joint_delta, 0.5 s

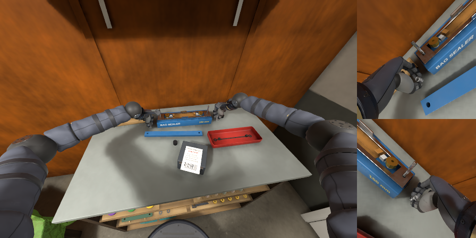R joints 82 39 -96 65 79 -41 17, 711 -254 26, 0 0 -100, 96 27 0, 9, tips 15 33 125, 24 56 126, 6 57 125, -10 40 66, -21 39 59. L joints 70 39 -80 90 46 -62 53, 643 174 28, 0 0 -100, -100 7 0, 11, tips 15 -32 125, 24 -58 125, 6 -58 126, -10 -40 66, -22 -39 60. Torso joints 630. Base. Head 0 43. Camera 133 0 547, 73 0 -68, 0 -100 0

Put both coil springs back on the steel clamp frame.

R500500500501500500500491t501511498i499497499m500496498r500500495l501500496 L500500500500500499500489t501492498i500503499m500505498r500500497l501500497 B500500500 E501500
